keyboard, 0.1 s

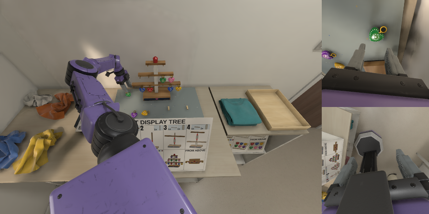R 378 318 -44, 0 100 0, 54 0 -84, 94. L -238 627 673, 20 98 -6, 27 0 96, 46. Base. Head 57 52. Camera 710, 0 78 62, 100 0 0

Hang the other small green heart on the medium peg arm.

L> f10 z11
